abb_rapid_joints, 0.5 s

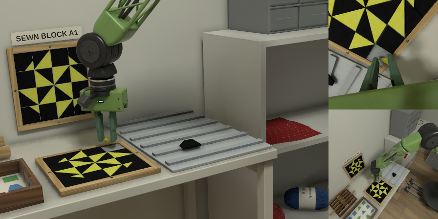R joints -6 52 84 0 43 -99, 983 101 30, 1 0 -100, 96 26 1, 23. Torso joints 607. Base. Camera 241 1071 442, 49 -83 -27, -87 -49 -5
MoveAbsJ [-6.2,52.4,83.8,0.0,43.5,-99.0], vmax, fine, tool0;
g_MoveTo 23.0;
Set_torso [607.4];
Set_base [0.0,0.0,0.0];

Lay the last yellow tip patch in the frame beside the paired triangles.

MoveAbsJ [-6.9,51.7,85.7,0.1,42.3,-120.1], vmax, fine, tool0;
g_MoveTo 18.2;
Set_base [0.1,0.0,0.0];
